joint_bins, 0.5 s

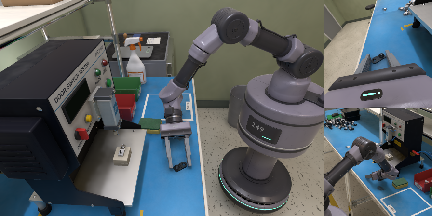R joints 32 57 90 -84 -74 -123, 592 -88 17, 50 70 -51, 82 -58 0, 53. Torso joints 22. Camera 887 203 584, -49 -62 -61, -76 65 -5

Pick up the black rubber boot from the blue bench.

130 118 139 127 138 131 145 128
